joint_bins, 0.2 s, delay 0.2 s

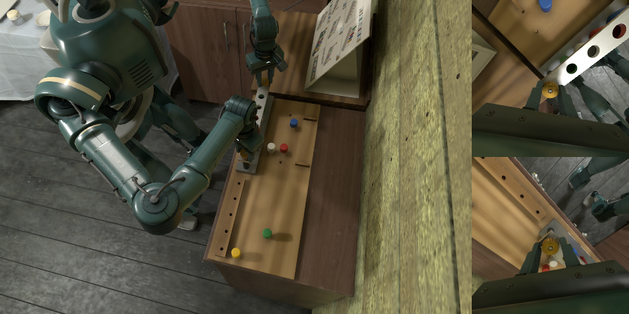R joints 85 37 -93 111 -97 86 -164, 406 -116 116, 0 0 -100, -86 51 0, 38. L joints 89 46 -98 114 -94 82 -167, 408 170 118, 0 0 -100, -82 -57 0, 29. Torso joints 399. Base. Camera 543 -554 917, -18 46 -87, 97 24 -7

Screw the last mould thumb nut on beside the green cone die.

128 128 128 128 129 128 127 0 128 127 128 128 127 129 130 102 128 128 128 128
